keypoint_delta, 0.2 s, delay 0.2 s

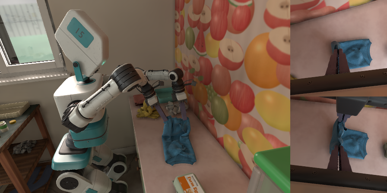R 75 541 830, 44 90 -7, 2 -9 -100, 4. L 187 542 833, 18 98 -9, 2 -9 -100, 4. Base. Camera 701, -3 43 90, 100 8 0

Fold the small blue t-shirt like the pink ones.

R492505500514492492514492501 L497502510506494475505500483
